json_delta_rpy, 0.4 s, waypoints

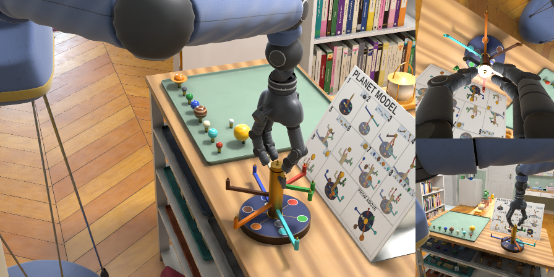R 657 -428 179, 0 0 -100, -52 85 0, 29, tips 0 -27 177, 15 25 178, -15 25 178. Base. Camera 274 -1669 1047, 15 83 -53, 98 -18 -1

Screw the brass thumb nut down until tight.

{"arm": {"position": {"x": -0.1, "y": 0.5, "z": -4.2}, "rotation": {"roll": -0.2, "pitch": -0.3, "yaw": -16.7}, "grip": 0.20, "thumb": {"thumb_x": 0.0, "thumb_y": -0.1, "thumb_z": 0.0}, "index": {"index_x": 0.0, "index_y": -0.1, "index_z": 0.1}, "middle": {"middle_x": 0.0, "middle_y": -0.4, "middle_z": -0.1}}}
